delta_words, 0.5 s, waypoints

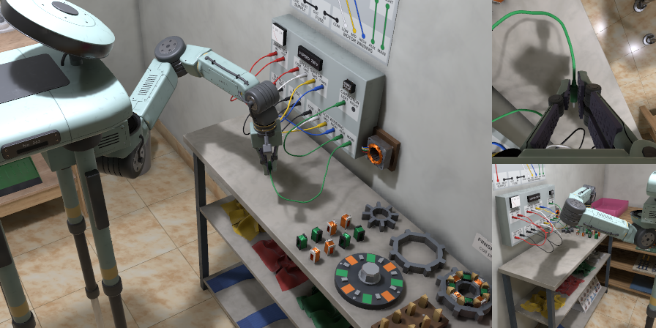R 80 1086 1365, 12 99 8, -99 12 -2, 10. Base. Camera 1223, 1 62 78, 100 -1 0

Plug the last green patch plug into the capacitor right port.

R right 87 up 79 near 9 tipaway 6 cw 31 close 10
